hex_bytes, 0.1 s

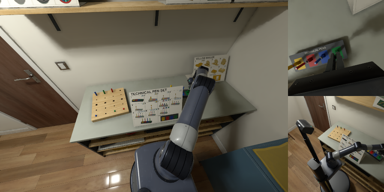R 461 665 692, 0 98 22, 100 -1 5, 7. Base. Head -9 49. Camera 1598, 0 76 65, 100 0 0

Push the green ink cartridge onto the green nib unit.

80080381B800800800FFF800800800800800
